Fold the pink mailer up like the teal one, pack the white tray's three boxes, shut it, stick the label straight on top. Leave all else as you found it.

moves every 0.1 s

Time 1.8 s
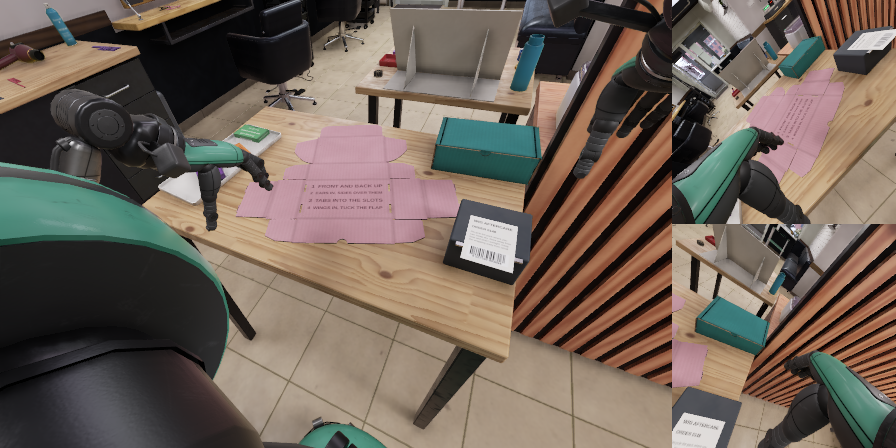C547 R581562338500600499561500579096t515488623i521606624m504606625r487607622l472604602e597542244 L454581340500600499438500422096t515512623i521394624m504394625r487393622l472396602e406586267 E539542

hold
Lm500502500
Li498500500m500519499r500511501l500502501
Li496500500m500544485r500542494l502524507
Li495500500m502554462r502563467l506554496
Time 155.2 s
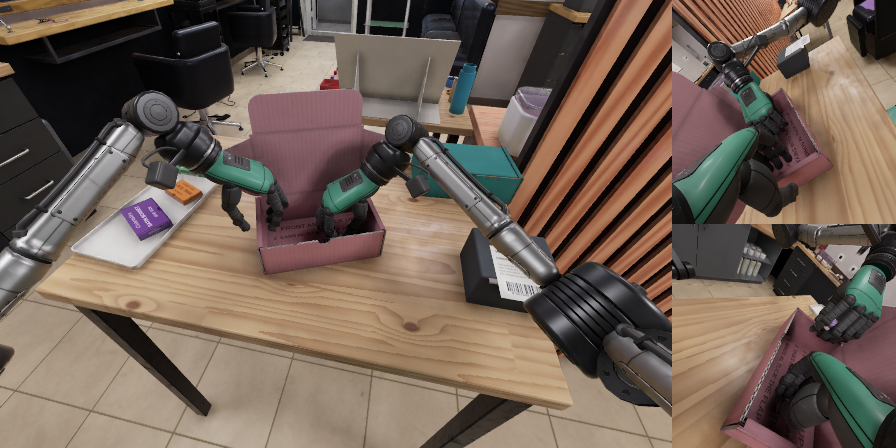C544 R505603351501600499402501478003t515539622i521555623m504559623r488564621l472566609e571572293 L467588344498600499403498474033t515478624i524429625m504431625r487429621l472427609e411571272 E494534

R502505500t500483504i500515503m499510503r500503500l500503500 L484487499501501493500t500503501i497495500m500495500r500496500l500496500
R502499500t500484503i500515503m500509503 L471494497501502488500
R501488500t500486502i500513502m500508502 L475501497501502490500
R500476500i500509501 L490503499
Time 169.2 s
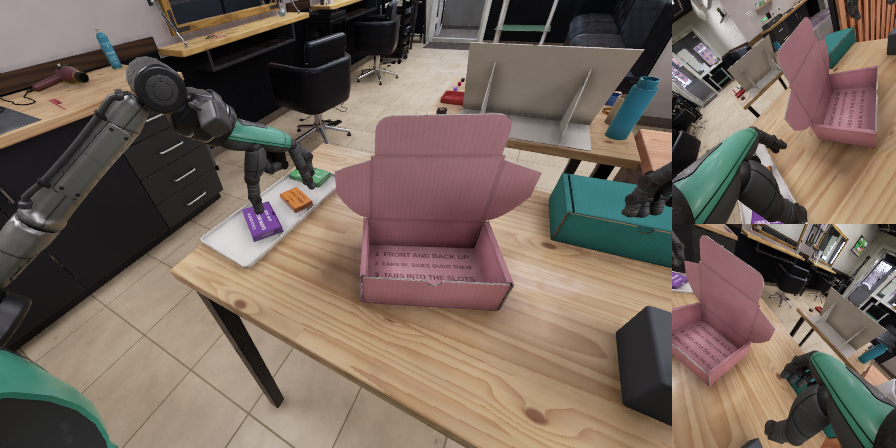C542 R591565314482598499491500600062t515508624i521585625m504586625r487586621l473588609e615565223 L472571351506600494423501436084t515501625i523403627m506403625r490460566l479461560e396564288 E522533

L464510538504512503500t500501500i501497498m500501500r499500500l501500500
L464510538504511503500
L465512537503511503500i500496498r500500501l500500501
L467515534503511503500i500496498m500499500
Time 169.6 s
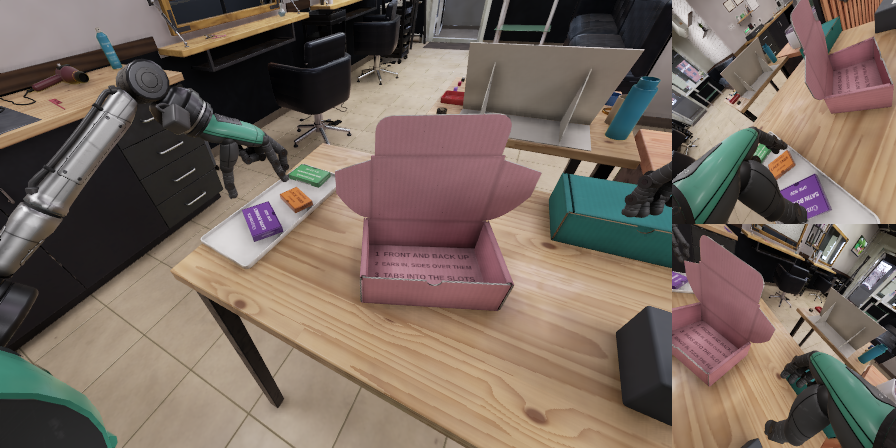C542 R591565314482598499491500600062t515508624i521585625m504586625r487586621l473588609e615565223 L457576367502600497413501450084t515503625i523405627m506404625r490460566l479461560e398563290 E522533

L476526525503508503500i500496498
L486536514502505502500i500496498
L495536505t500494501i500494499m500503500r500500499l500500499
L498526501t501486501i500498499m500507500r500500497l501500497
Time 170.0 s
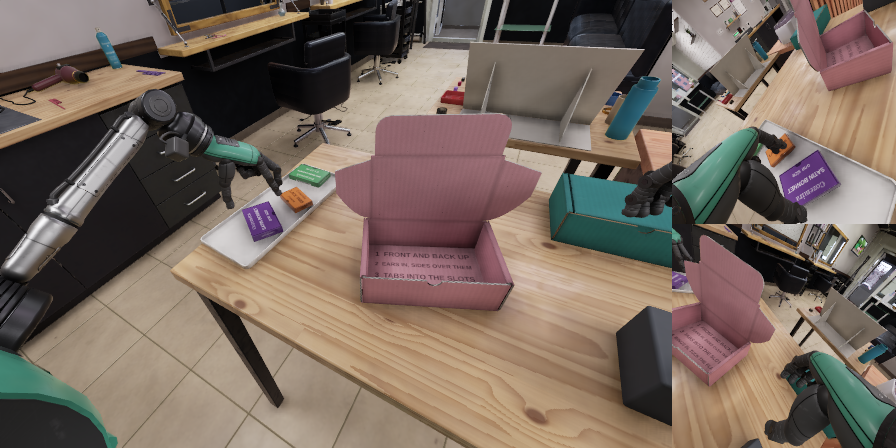C542 R591565314482598498491500600062t515508624i521585625m504586625r487586621l473588609e615565223 L451589372501600499410500456082t515500625i523402627m506405625r490460566l478461559e400565291 E522533

L500513500t501480501i500503501m500510500
Lt500506499i501500499m500497500r500500501l500500501
Li501500499m500493500l500500502
L500500499
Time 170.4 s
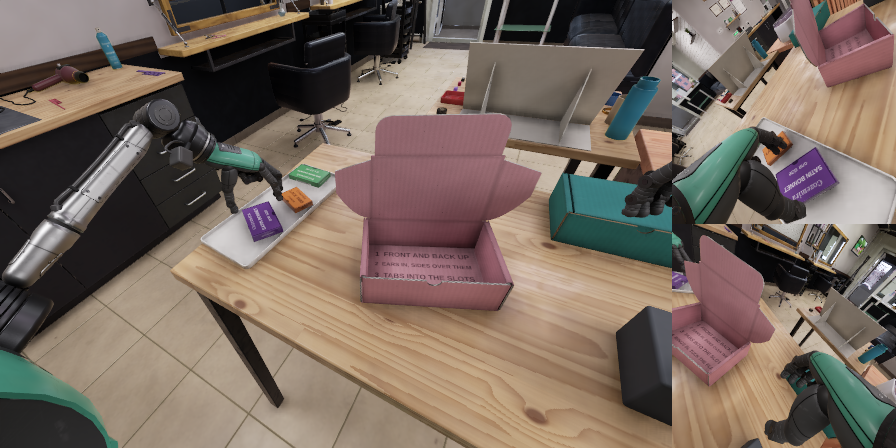C542 R591565314482598498491500600062t515508624i521585625m504586625r487586621l473588609e615565223 L451591372500600500410500456081t515500625i524404626m506404625r490460566l479461559e400566290 E522533

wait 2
Lt500501500
hold
L500506500
L501517499
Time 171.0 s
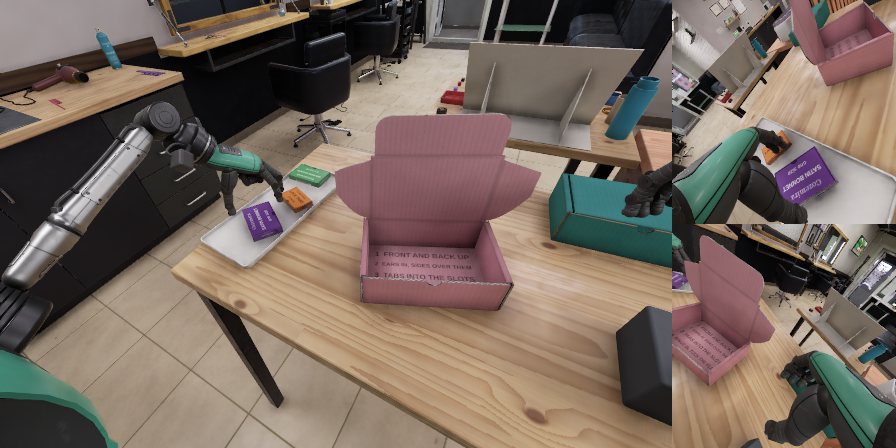C542 R591565314482598498491500600062t515508624i521585625m504586625r487586621l473588609e615565223 L451593372500600500410500456085t515503624i524404626m506403625r490460566l479461559e399567289 E522533

L501525499
L500526499
L500520500
hold
